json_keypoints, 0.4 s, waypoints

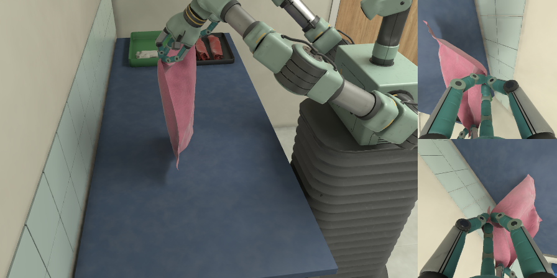R 569 -222 432, 56 -32 -77, -14 88 -46, 2, tips 0 -4 148, 7 9 149, -9 8 147. L 668 -49 433, 56 -32 -77, 82 33 47, 2, tips 0 1 146, 7 -7 146, -12 -11 147. Base. Camera 660 934 874, -10 -79 -61, -99 13 0
{"right": {"points": [502.1, -183.8, 523.9, 570.3, -231.5, 436.7, 567.2, -212.2, 426.5], "thumb": [0.0, -3.7, 147.6], "index": [7.3, 9.0, 149.0], "middle": [-9.0, 7.6, 146.7]}, "left": {"points": [600.4, -11.1, 524.7, 676.6, -45.6, 437.9, 658.7, -52.7, 427.8], "thumb": [0.0, 0.6, 145.8], "index": [6.6, -7.5, 145.6], "middle": [-11.9, -10.7, 146.5]}, "base": [0.0, 0.0, 0.000]}

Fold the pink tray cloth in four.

{"right": {"points": [528.1, -199.7, 522.4, 600.5, -258.1, 443.5, 595.2, -220.5, 422.7], "thumb": [0.0, 18.6, 133.2], "index": [-21.2, -12.2, 126.0], "middle": [14.2, -8.1, 128.7]}, "left": {"points": [627.3, -25.3, 524.6, 711.5, -59.1, 444.0, 682.7, -70.9, 426.8], "thumb": [0.0, -18.0, 133.5], "index": [-14.6, 8.0, 128.5], "middle": [10.9, 6.5, 129.9]}, "base": [0.0, -0.2, 0.000]}
